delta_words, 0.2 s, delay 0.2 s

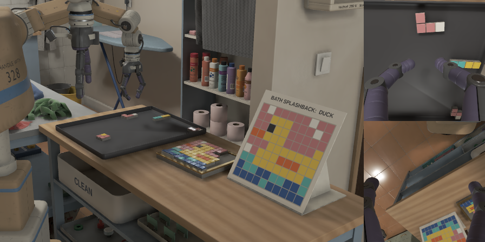R -239 330 1265, 0 100 0, -3 0 100, 126, tips 0 -74 146, 0 74 147. L -191 578 2051, 0 100 -1, 75 0 66, 28, tips 0 23 146, 0 -21 147. Base. Camera 688, 0 32 95, 100 -1 0

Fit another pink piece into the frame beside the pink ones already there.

R right 0 tipaway 0i500500500 L left 9 down 19 away 23 cw 35 open 1t500501500i500500500 B500500500
